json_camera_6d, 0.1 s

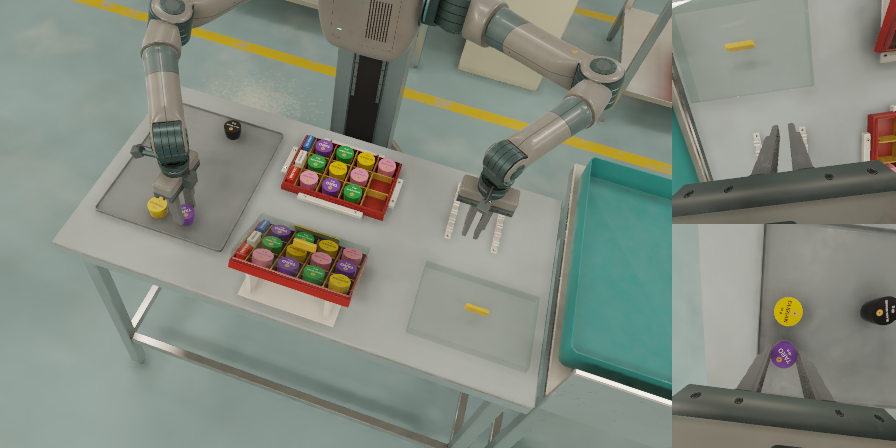R -377 -33 1493, -8 57 82, 36 -75 56, 46. L 330 18 1464, -9 57 81, -95 -30 11, 17. Base. Camera 1277, 8 -57 -81
{"right": {"position": [-0.377, -0.033, 1.493], "rotation": [-0.930, -0.339, 0.144, 0.359, -0.748, 0.557], "gripper": 0.046}, "left": {"position": [0.330, 0.018, 1.464], "rotation": [-0.309, 0.761, -0.570, -0.947, -0.301, 0.112], "gripper": 0.017}, "base": [0.000, 0.000, 0.000]}

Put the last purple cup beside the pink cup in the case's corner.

{"right": {"position": [-0.359, -0.062, 1.466], "rotation": [-0.920, -0.355, 0.164, 0.383, -0.737, 0.556], "gripper": 0.044}, "left": {"position": [0.330, 0.017, 1.464], "rotation": [-0.309, 0.761, -0.571, -0.947, -0.301, 0.111], "gripper": 0.017}, "base": [0.000, 0.000, 0.000]}
